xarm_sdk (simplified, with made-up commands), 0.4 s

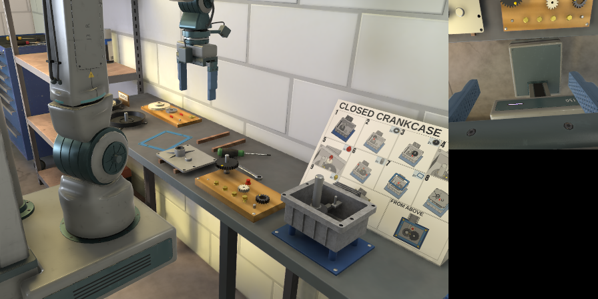R 390 84 317, 0 0 -100, 0 -100 0, 110. Base. Camera -214 -694 582, 61 68 -40, 75 -66 2
arm.set_servo_cartesian([390.2, 84.4, 316.9, 180.0, 0.0, 0.0])
arm.set_gripper_position(850)
base.move(0.0, 0.0, 0.0)

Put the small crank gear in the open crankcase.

arm.set_servo_cartesian([401.2, 64.9, 292.3, 180.0, -0.1, 2.8])
arm.set_gripper_position(401)
